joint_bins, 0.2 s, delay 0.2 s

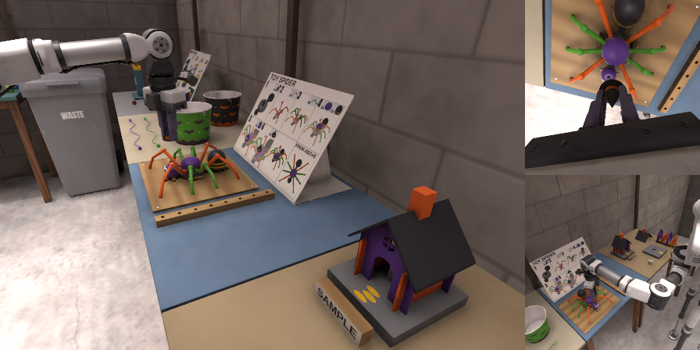R joints -83 103 84 95 76 95 -25, 671 298 145, 0 0 -100, 22 -98 0, 21. Torso joints 542. Base. Camera 315 -437 414, 62 64 -45, 72 -69 1

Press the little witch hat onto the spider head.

128 125 132 130 132 124 127 0 128 128 128 128
